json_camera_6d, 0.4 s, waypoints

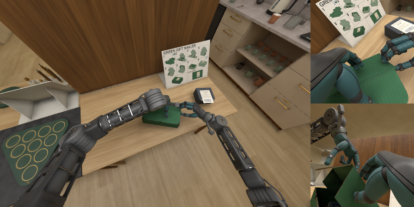R 165 44 649, -87 3 49, -30 -82 -48, 36, tips 15 21 124, 23 71 125, 7 74 125, -10 40 67. L 72 37 614, 22 66 72, -14 75 -65, 83, tips 15 2 124, 24 -96 125, 7 -96 126, -10 -41 66. Base. Head 0 60. Camera 1504, 0 -50 -87
{"right": {"position": [0.165, 0.044, 0.649], "rotation": [-0.390, 0.569, -0.724, -0.304, -0.822, -0.482], "gripper": 0.036, "thumb": [0.015, 0.021, 0.124], "index": [0.023, 0.071, 0.125], "middle": [0.007, 0.074, 0.125], "ring": [-0.010, 0.040, 0.067]}, "left": {"position": [0.072, 0.037, 0.614], "rotation": [0.966, -0.041, -0.254, -0.139, 0.747, -0.650], "gripper": 0.083, "thumb": [0.015, 0.002, 0.124], "index": [0.024, -0.096, 0.125], "middle": [0.007, -0.096, 0.126], "ring": [-0.010, -0.041, 0.066]}, "base": [0.000, 0.000, 0.000], "head": [0.000, 1.047]}

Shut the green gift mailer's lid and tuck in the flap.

{"right": {"position": [0.178, 0.013, 0.669], "rotation": [-0.396, 0.642, -0.657, -0.526, -0.745, -0.410], "gripper": 0.037, "thumb": [0.015, 0.021, 0.124], "index": [0.024, 0.072, 0.125], "middle": [0.007, 0.074, 0.126], "ring": [-0.010, 0.040, 0.066]}, "left": {"position": [0.072, 0.036, 0.614], "rotation": [0.966, -0.041, -0.254, -0.139, 0.747, -0.650], "gripper": 0.084, "thumb": [0.015, 0.003, 0.124], "index": [0.023, -0.097, 0.125], "middle": [0.007, -0.096, 0.126], "ring": [-0.010, -0.041, 0.066]}, "base": [0.000, 0.000, 0.000], "head": [-0.002, 1.047]}
